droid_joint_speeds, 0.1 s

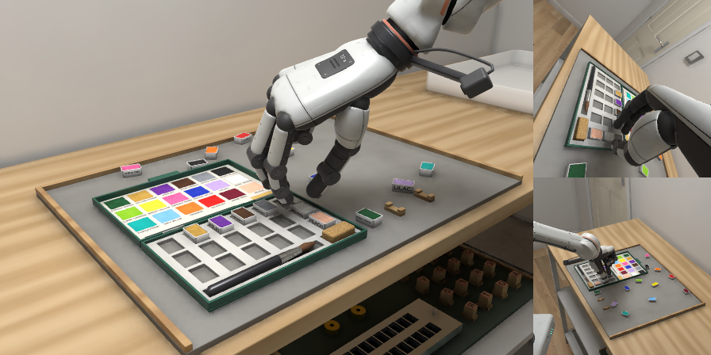R joints -24 -10 130 41 50 -123, 421 303 53, 27 10 -96, -7 99 9, 20, tips 21 46 176, 34 88 178, 9 87 178, -14 59 89, -30 56 83. Torso joints 324. Base. Camera -175 458 339, 90 -17 -41, -19 -98 -1

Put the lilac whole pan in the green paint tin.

[0.01, -0.01, -0.02, -0.03, 0.03, 0.02, 0.85, 0.000, 0.000, 0.000, 0.000, 0.000, 0.000, 0.000, 0.000, 0.000, 0.000, 0.001, 0.028, 0.000, 0.000, 0.000, -0.001, 0.000, 0.000, 0.00]
